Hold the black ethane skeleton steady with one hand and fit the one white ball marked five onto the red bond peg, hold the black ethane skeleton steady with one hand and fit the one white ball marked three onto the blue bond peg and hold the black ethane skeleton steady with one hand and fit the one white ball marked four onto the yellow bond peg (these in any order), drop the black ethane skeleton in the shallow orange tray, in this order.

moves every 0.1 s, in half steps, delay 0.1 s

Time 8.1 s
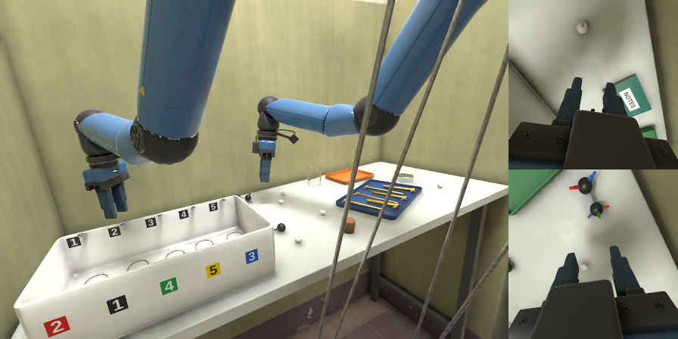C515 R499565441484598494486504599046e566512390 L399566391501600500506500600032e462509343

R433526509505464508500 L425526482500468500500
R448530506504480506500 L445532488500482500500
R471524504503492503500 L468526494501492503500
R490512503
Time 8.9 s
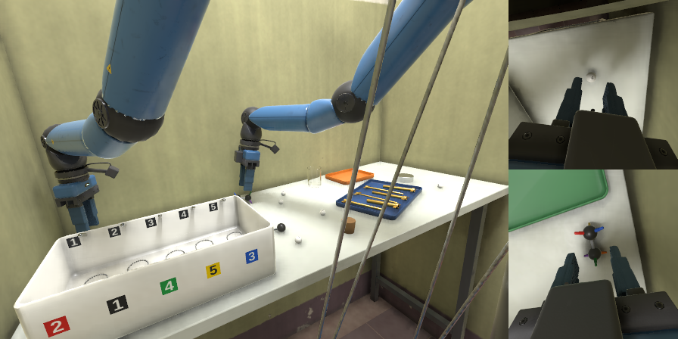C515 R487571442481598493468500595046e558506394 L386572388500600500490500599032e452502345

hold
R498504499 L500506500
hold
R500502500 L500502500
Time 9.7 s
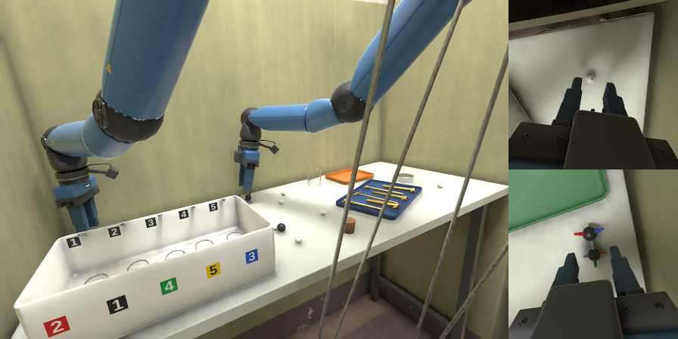C515 R486572442480598493467500594046e558506394 L386574388500600500490500599032e452501345

R489540494 L500540496
R491538496 L499538497500500500500
R493532497 L501532498
R496522499 L501522498
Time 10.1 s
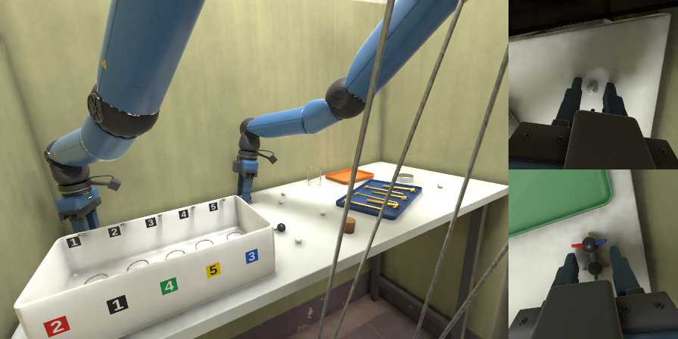C515 R484581441480598492467501594046e555503396 L386582388501600499489501599032e450499346

R498510499 L500512500
hold
hold
R501502498500500500460 L500502500500500500468
R500502500500500500460
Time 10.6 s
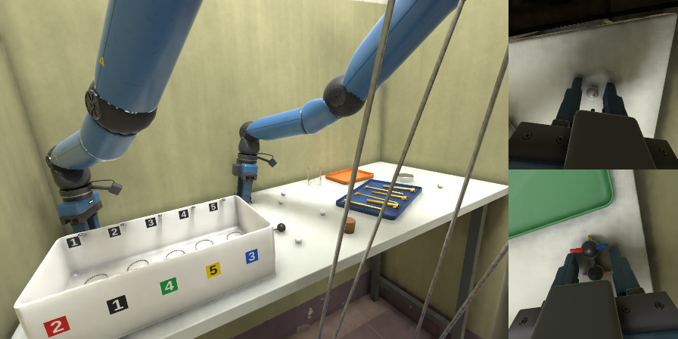C515 R484582441480598492467501594046e555503396 L386583388500600499489501599032e449498347

R500502500500500500460
hold
hold
R500502500500500500468
hold
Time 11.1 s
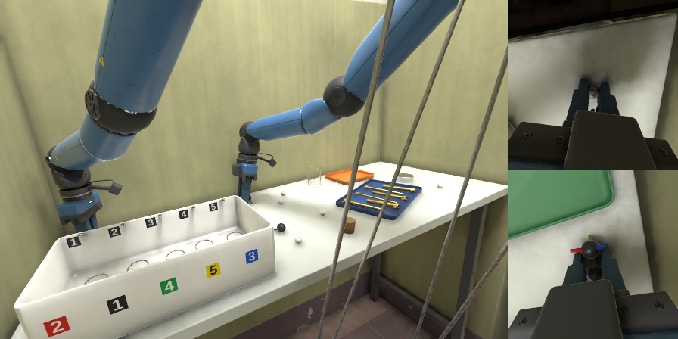C515 R484582441480598492467501594020e554502396 L386583388500600499489501599016e449498347

hold
hold
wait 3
R504490501 L512480507
R506474500502500501500 L528460517
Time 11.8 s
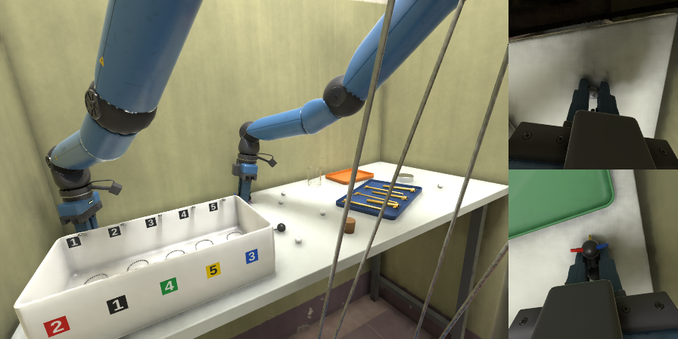C515 R484581441480598492467501594019e555503396 L387581388500600500489500599016e451500346

R507456498507502509500 L552456532505504498500
R506444496515502516500 L575458545508510495500
R503446493522504526500 L591462554509512493500
R496458488527506531500 L599468561511514493500
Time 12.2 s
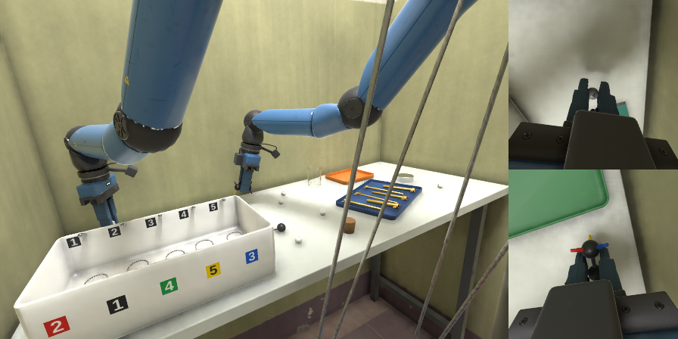C515 R485569441468595503470487594019e565512387 L402571398503600505495495600016e462508345

R493472485527506531500 L600476564511514493500
R489480483527504531500 L602480564512514492500
R489486485525504531500 L602484564512514492500
R490488486525504531500 L604486565511512493500
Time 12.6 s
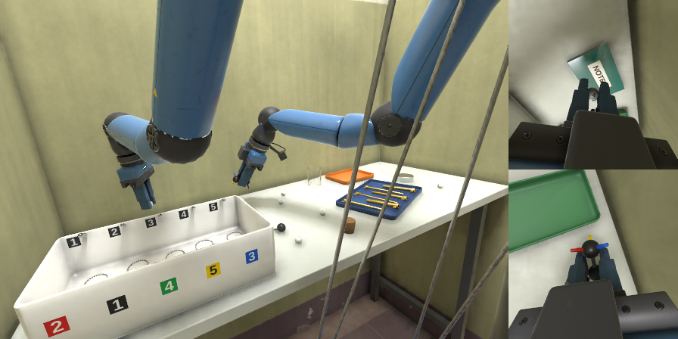C515 R483564437448582522479462590019e577520376 L424566412509599513505487599016e473513345

R492490488525504531500 L604486563511512493500
R493490491525506531500 L605486561513514494500
R493490495524506528500 L603488560513514494500
R496492499521504525500 L603490556513512494500
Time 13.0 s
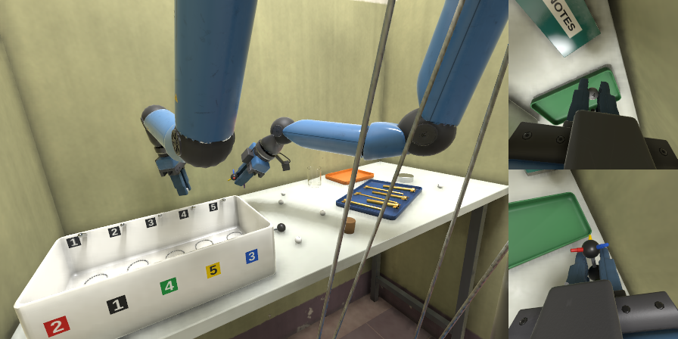C515 R481561435432563538493443582019e587524367 L447563426514597520514478597016e481515347

R498496499513502516500 L595492549510508495500
R498500499505500508500 L581494539505506498500
L563496526
L544498513503500499500
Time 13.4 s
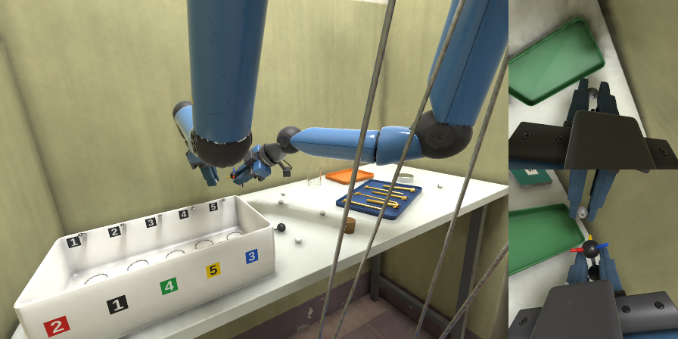C515 R481560435428555542499438578019e589524365 L466561435516596524518473595016e487516348

L524502505
hold
hold
hold
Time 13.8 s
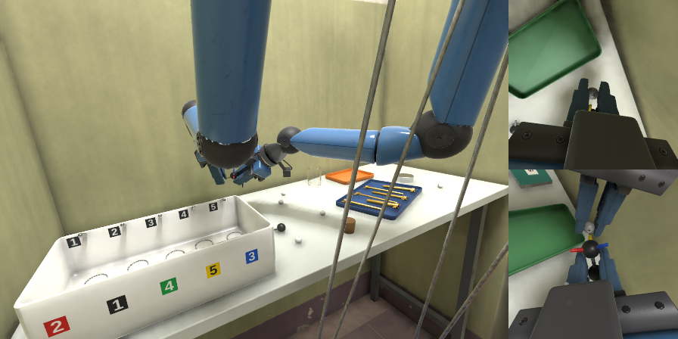C515 R481560435428555542499438578019e589524365 L469561435517595525518472594016e489516347

hold
L500500500
hold
L501500498
hold
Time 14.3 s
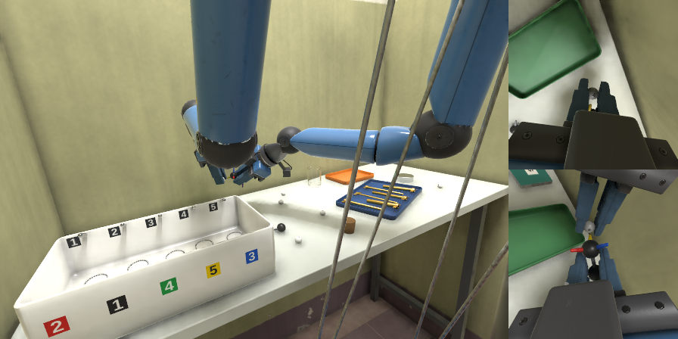C515 R481560435428555542499438578019e589524365 L469561435517595525518472594016e489516347

hold
hold
L504502501
L508502501
L511500500
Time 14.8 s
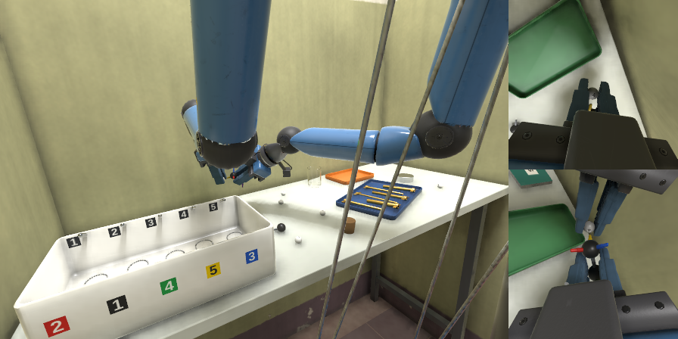C515 R481560435428555542499438578019e589524365 L469561435517595525518472594016e489517347

L510500497
L508500497
L508498497
L512496496
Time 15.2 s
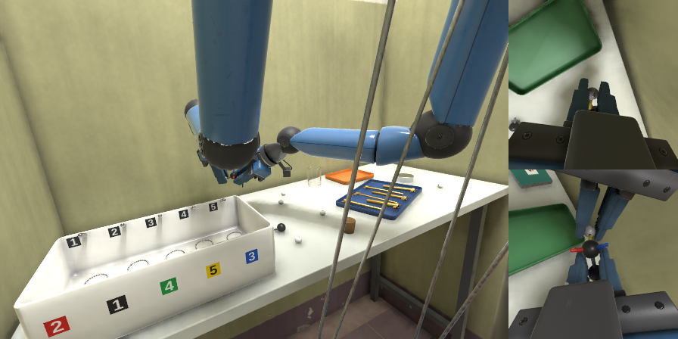C515 R481560435428555542499438578019e589524365 L471560435517595525518472594016e490517346

L517496496
L519496494
L519496494499502497500
L514498497
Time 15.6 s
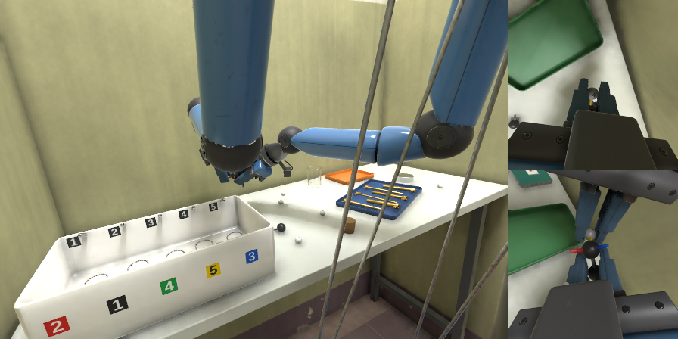C515 R481560435428555542499438578019e590524365 L473559434516596525518472594016e491518345

hold
hold
L504502501
L499504502
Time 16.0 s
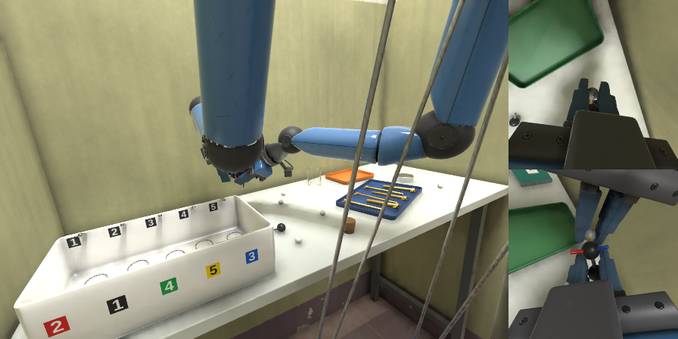C515 R482560435428555542499438578019e590524365 L474559434516596524518473595016e491518346

L497504503
L495504502
L496504500
L497504501502500501514
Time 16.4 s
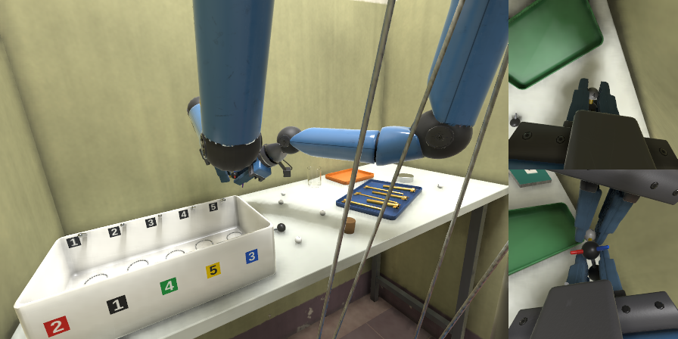C515 R481560436428555543499438579019e589524366 L473559434517595524518473594016e490517346

L497504501502500501511
L497504501500500500500
hold
L500502500
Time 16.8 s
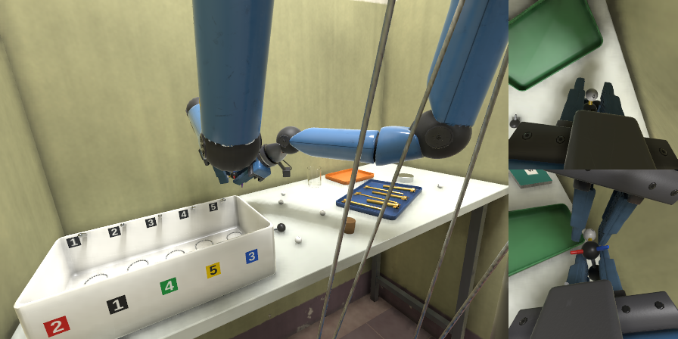C515 R481560435428555542499438578019e589524365 L473559434517595524518472594030e490517346

hold
hold
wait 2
R516502497 L503486480499502502500
R529502496497498501500 L507472460501508503500
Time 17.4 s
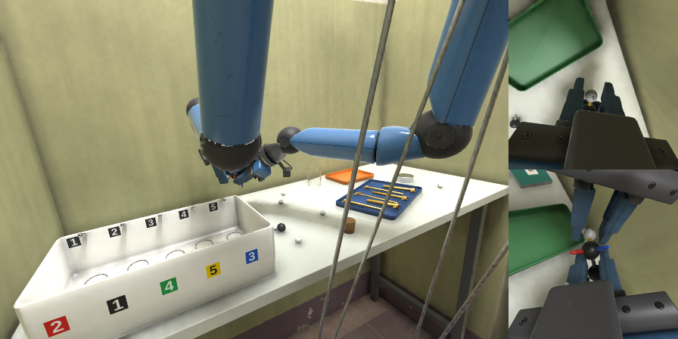C515 R481560435428555542499438578019e590524365 L473559434517595524519473594027e491518345

R537502493496496500500 L516478453503528508500
R538500491496498500500 L524490453506546513500
R534500489496498500500 L526498461507554515500
R527502491496498500500 L523502468504558517500
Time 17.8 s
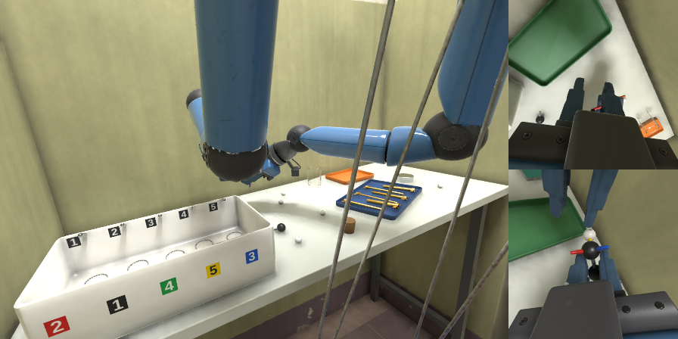C515 R489560434427556539498441580019e596525361 L477555424516596524544472585027e494521337

R524504492496498500500 L521504472504558517500
R522502493496498500500 L521504472505558515500
R523502491497498501500 L521504474503558514500
R523500491497498501500 L521504474503558514500
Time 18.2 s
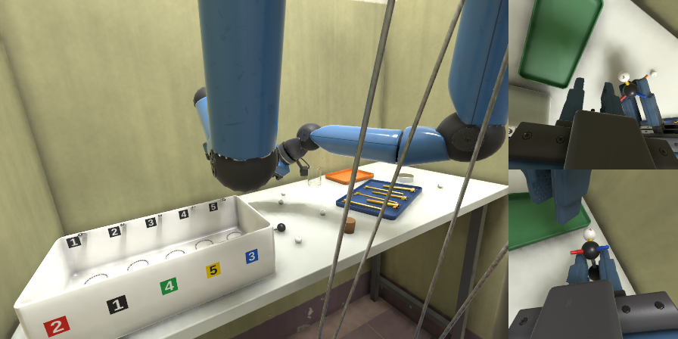C515 R495560432426557536497443582019e600525358 L481555417514597521580477556027e497523332

R523502490497498501500 L521504474506558513500
R523502490498498499500 L521506472504558512500
R523502490496498500500 L523508472503558514500
R523500490 L523508472503560514505
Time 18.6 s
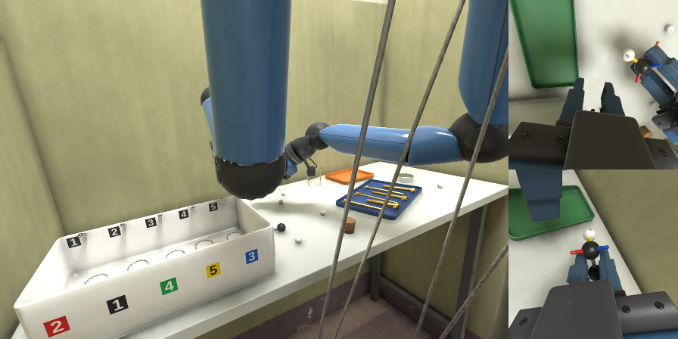C515 R500560430425557534495445583019e603525355 L486555411512598518598485514027e499524327

R523502490497498501500 L523506472504560512500
R523502490497498501500 L524508471502558511500
R526500488498498499500 L526508471502558511500
R526500488496498499500 L525510469503558510500
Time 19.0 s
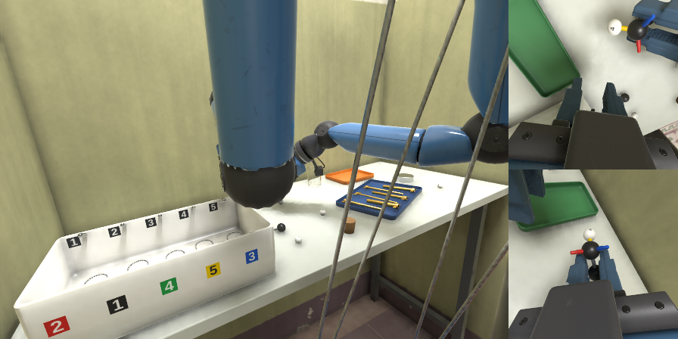C515 R505560427424557531495447585019e607525352 L492557405510598515595495469032e501525321

R524502488496498500500 L524508471503560510500
R524502488497498501500 L526510471502560511500
R524502488497498501500 L526510471500558511500
R524500488497498501500 L526510471501558509500
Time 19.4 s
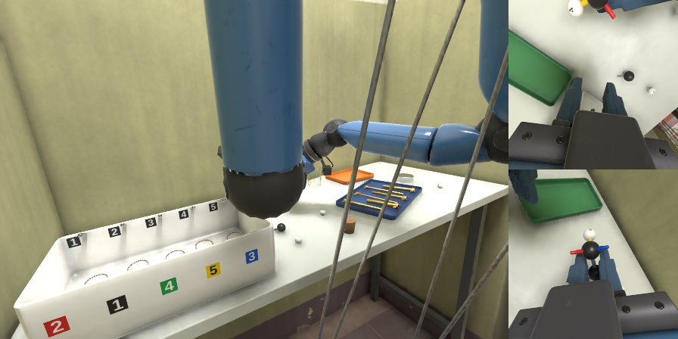C515 R511560424424558529493449586019e609524348 L497559398508599512571503430032e503525315

R524500488497498501500 L525510473502560507500
R524502488496498500500 L523510472501560509500
R522502487 L523510472501560509500
R523500485498498499500 L525510473500560506500
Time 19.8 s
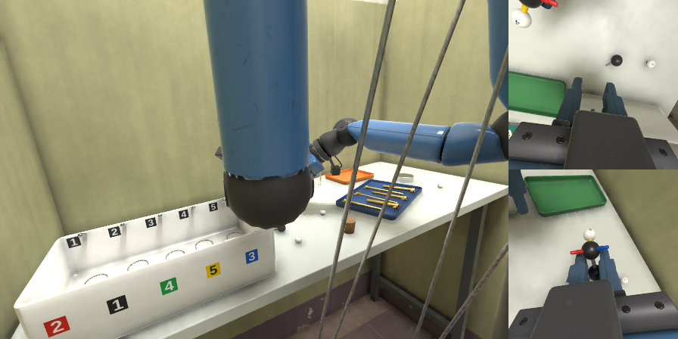C515 R516559422423558526492451587019e612523344 L503560392506599510532507405032e503525309

R522500487497498501500 L523512474500558506500
R522502487497498501500 L523512474500560506500
R520502486497498501500 L523510474500560506500
R520502486496498500500 L520512475500558506500
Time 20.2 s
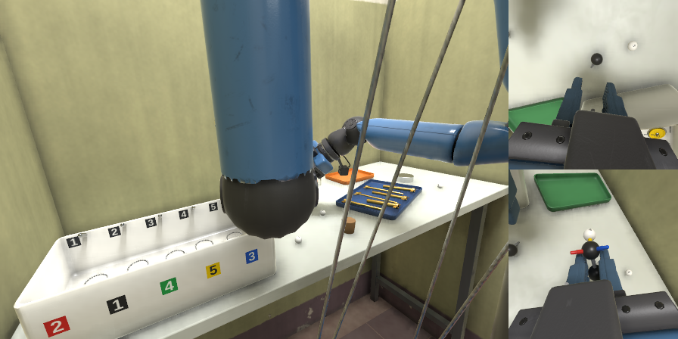C515 R521559419422558524491453588019e614522339 L508562386505600507486507401032e503525305

R519500488 L519512477500560506500
R517500489498498499500 L519512477498560506500
R518502487496498500500 L519512479499560504500
R518502487 L519512479499560504500
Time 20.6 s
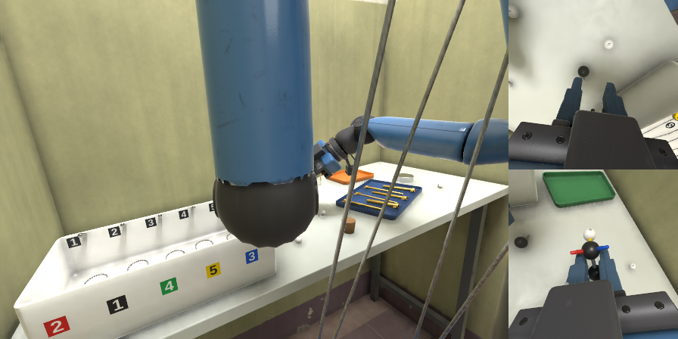C515 R525559416422559521490455589019e614521336 L512564381503600504443505418032e502525301

R518500487497498501500 L519512477497560503500
R518500486497498501500 L519514477497560503500
R519502484496498500500 L519516477499558504500
R519502484 L520518475499552504500
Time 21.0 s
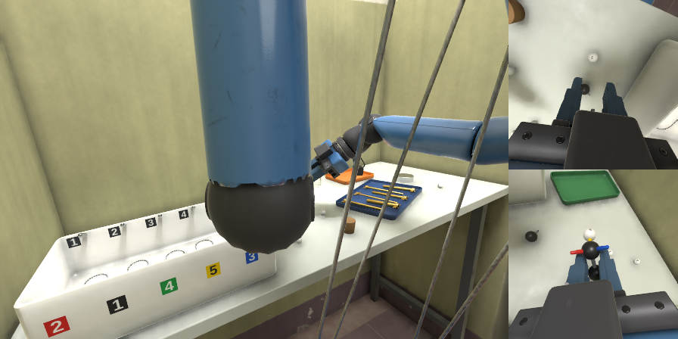C515 R530558413421559519489457590019e615520332 L517567377501600501412502453032e500524298

R518500486498498499500 L519524477497540501500
R516500487498498499500 L515526482498526499500
L508518490
R501502496 L503508497500502500500
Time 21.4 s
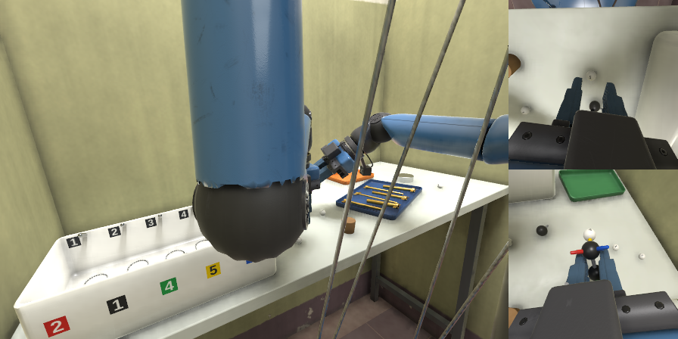C515 R533558410421559517488459590019e615519328 L520571372500600500402500478032e499524296

hold
hold
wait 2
R502502501
hold
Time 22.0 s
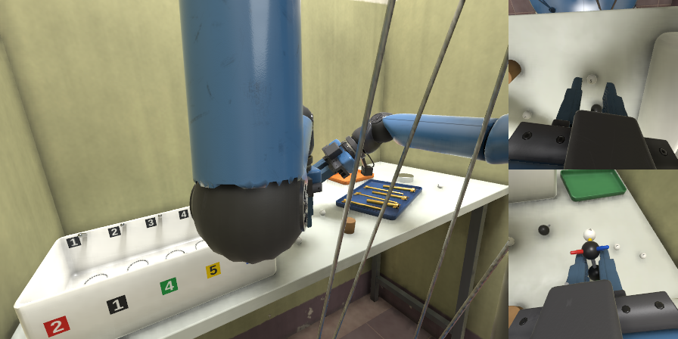C515 R533558409421559517488459590019e615519328 L521572372500600500402500478032e499524296

hold
hold
L501520503
L501538503
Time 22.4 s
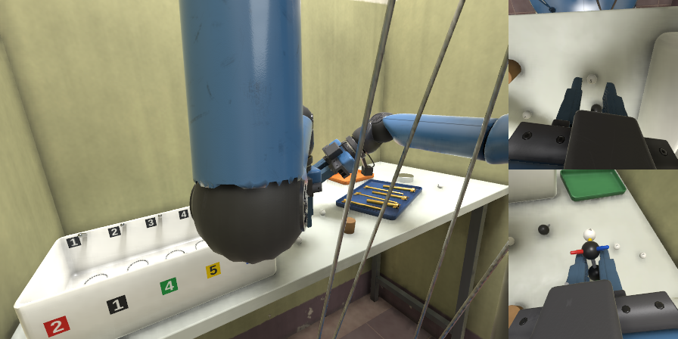C515 R533558410421559517488459590019e615519328 L521573372500600500402500478032e499524296

L501542503
L499540502
L499532502
L500522500
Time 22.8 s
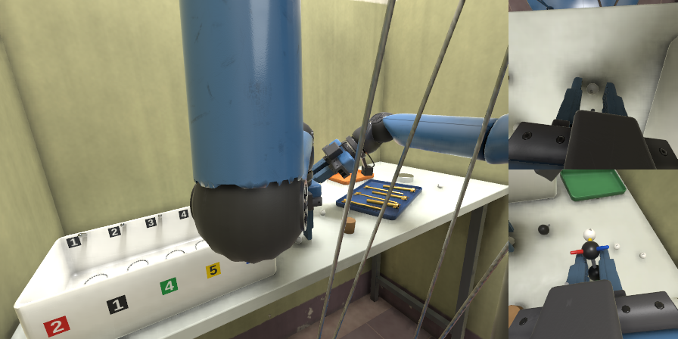C515 R533558410421559517488459590019e615519328 L521582373500600500402500478032e499524296

L500512500
L500506500
hold
L500502500500500500468
hold
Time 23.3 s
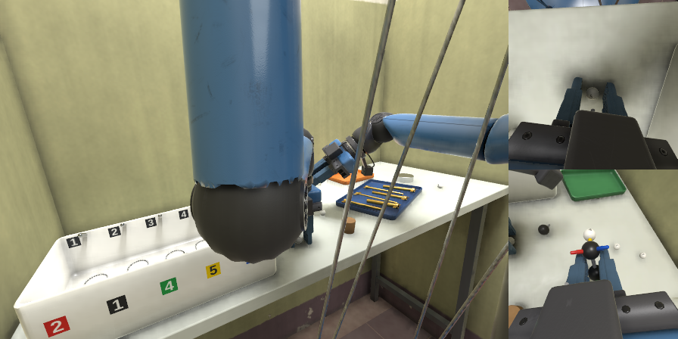C515 R533558410421559517488459590019e615519328 L521583373500600500402500478032e499524296

hold
hold
hold
hold
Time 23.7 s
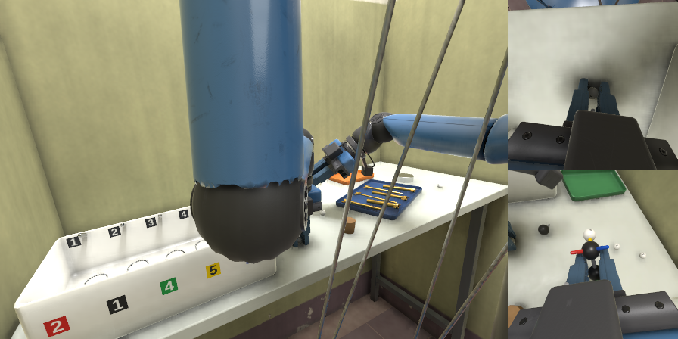C515 R533558410421559517488459590019e615519328 L521583373500600500402500478016e499524296

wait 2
L503476503
L507450509501498496500
L517438517505496481500
L527434525507492464500
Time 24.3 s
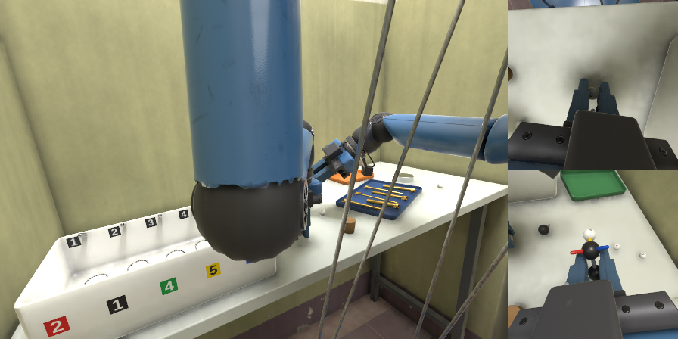C515 R533558410421559517488459590019e615519328 L522576374503600501403504477016e500524296

L532434534509490454500
L537438538509490448500
L539444543510488446500
L538452546510488446500
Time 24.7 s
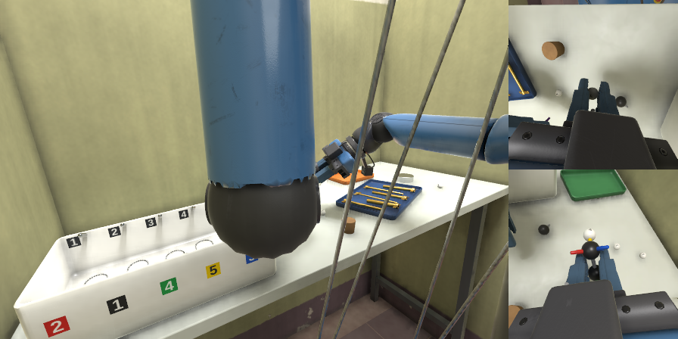C515 R533558410421559517488459590019e615519328 L529561382538592509413539472016e503524299

L534460547508490452500
L527470547505492459500
L520486544503496475500
L511496538502498490500
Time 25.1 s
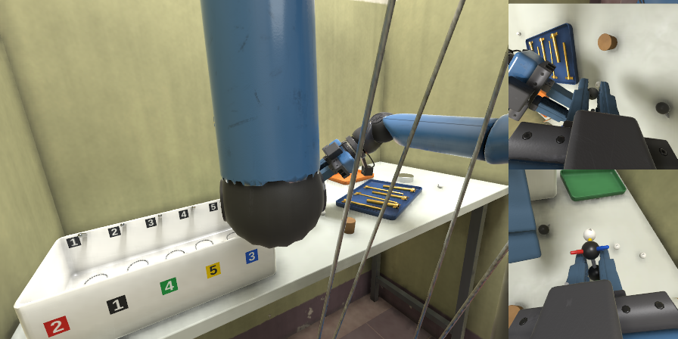C515 R533558410421559517488459590019e615519328 L536552392566574517433567469016e504525305

L505502521
L502502507
hold
hold
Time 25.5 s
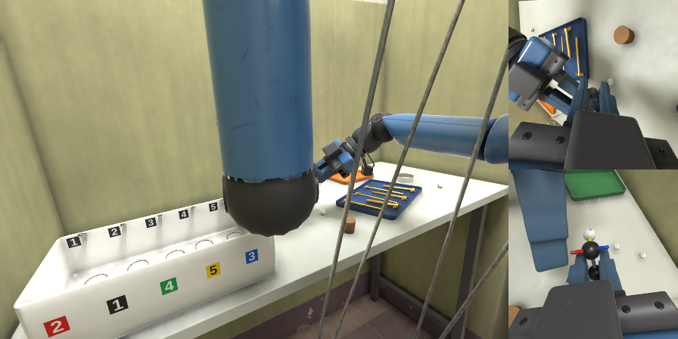C515 R533558410421559517488459590019e615519328 L537552396567572518435569468016e503525308

L499504504502500501500
L499504508
L498504510
L496504509
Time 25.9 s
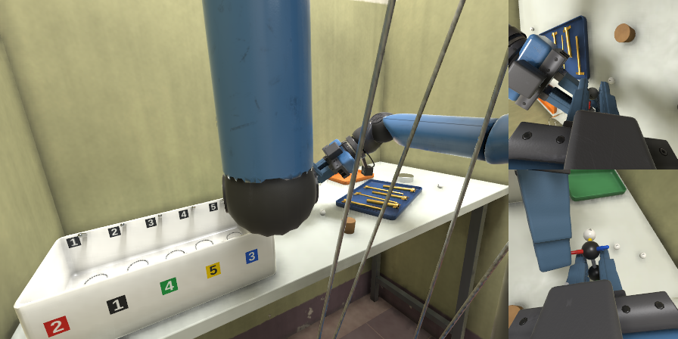C515 R533558410421559517488459590019e615519328 L537552397567572518434569469016e503525309

L497504507
L497504507
L496504511
R501502498 L494504517
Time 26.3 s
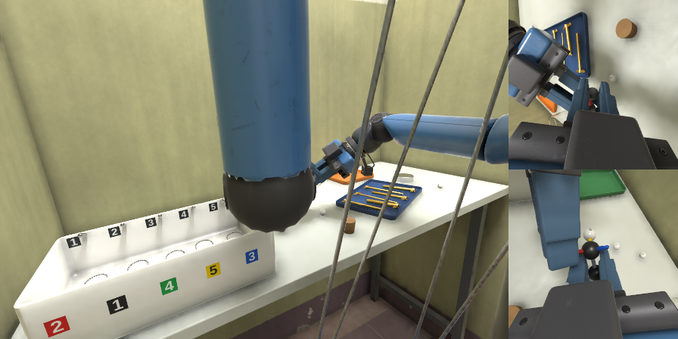C515 R533558410421559517489459590019e615519328 L537553399567572518434569469016e503525311

L495504519
L495506519
L495504513
hold
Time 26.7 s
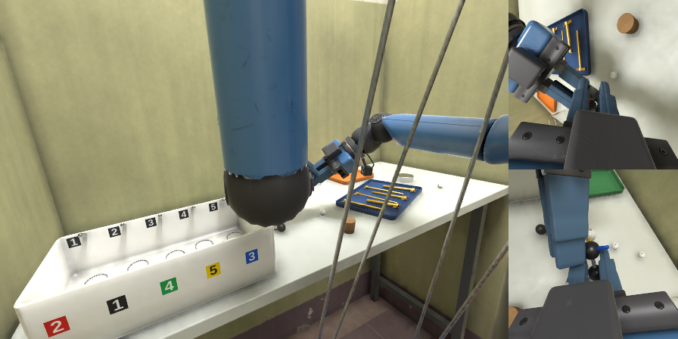C515 R533558411422559518489458590019e615519329 L536553402568572517434569469016e503525313

hold
R502500490497496501500 L499502504
L500502500
L501502496
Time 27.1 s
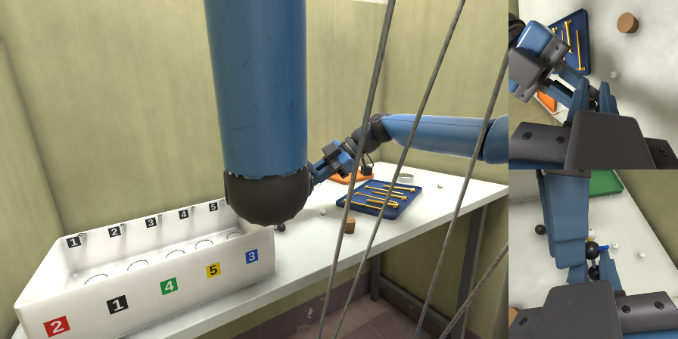C515 R533558410421559517489459590019e615519329 L536553401567572517434569469016e503525312

L502500494
L502500494
L501502496500500500514
L501502498500500500511
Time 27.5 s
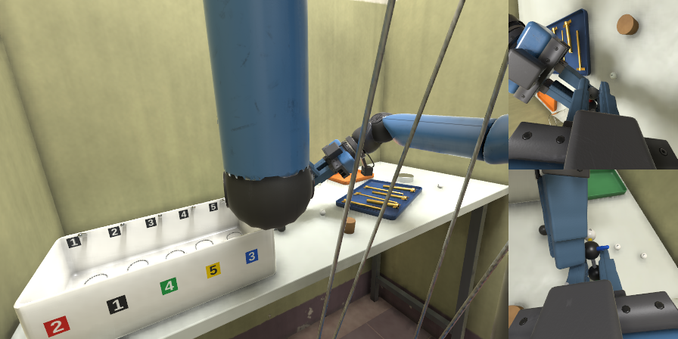C515 R533558409421559516488459591019e615519328 L536553400567572519434569469016e503525311

hold
hold
hold
hold
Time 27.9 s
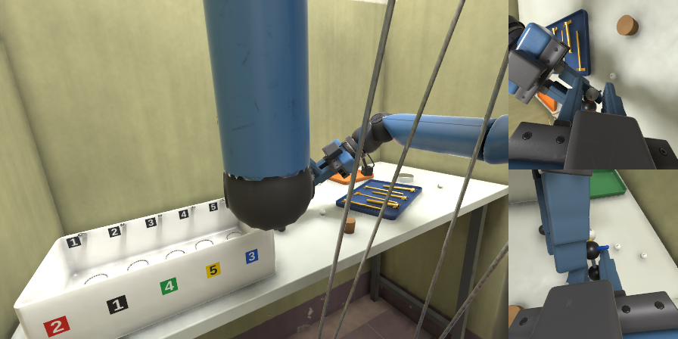C515 R533558410421559516488459591019e615519328 L536553400567572519434569469027e503525311

hold
hold
L481482495
R502502501500502500500 L462464498499500504500
R505502504501508498500 L456476532495498518500
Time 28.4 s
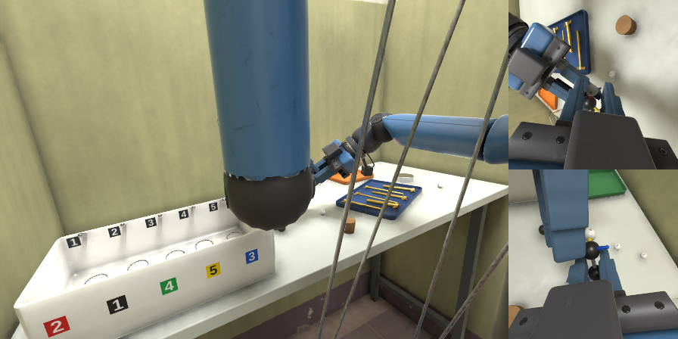C515 R534558410421559517489459591019e615519328 L532548400566573518434568469027e503525312

R509502510500518494500 L458498572492498533505
R527500525500534489500 L468520595489498541500
R549496540499548487500 L479534601489496541500
R569490550501554492500 L487542598490496539500
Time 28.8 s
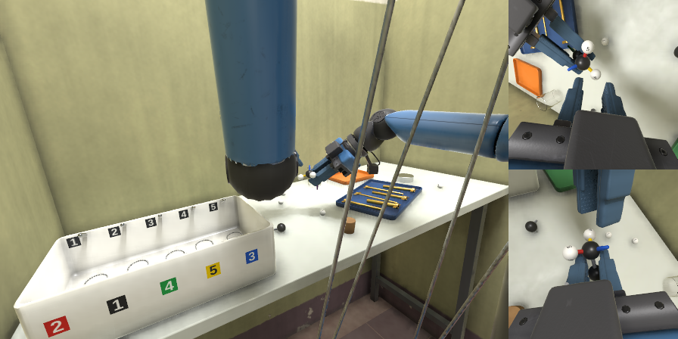C515 R540558415432565534508460591019e619517325 L525551418543589513419545463032e502522334

R581484556506554496500 L491546593491496540500
R586482556510554497500 L491548586491496540500
R584480555513554501500 L492548583492496538500
R575482552515554506500 L493548574494496534500
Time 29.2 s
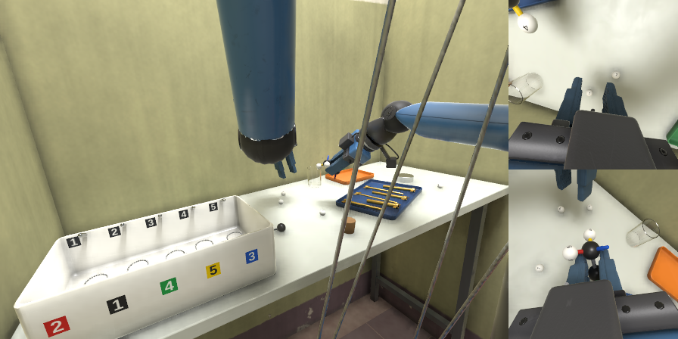C515 R558553427453563562542455578019e619514318 L523561438516599506411517458032e507514355

R562486540516550508500 L493548564495498530500
R539492526516540508500 L493546547498498523500
R519496512512526507500 L497540531499500513500
R507498505507512505500 L497526514500500504500
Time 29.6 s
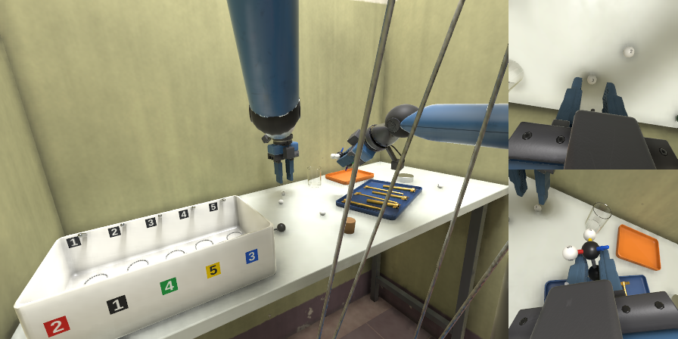C515 R567551433470553580566451557019e623512317 L521571449499600503410500457032e511505368

L499510504
hold
hold
L497520501500494500500
